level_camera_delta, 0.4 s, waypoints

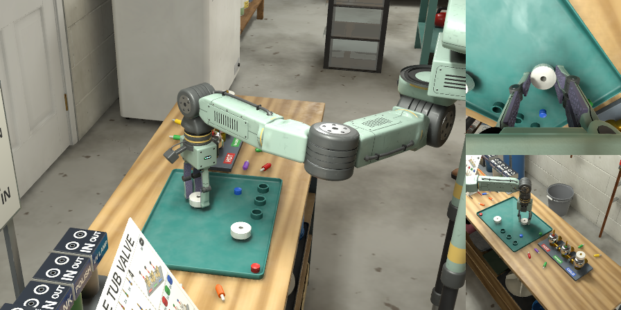R -72 832 1348, 0 100 0, -54 0 84, 43. Camera 869, 1 47 88, 100 -1 0

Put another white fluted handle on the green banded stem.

R501458509500500500491
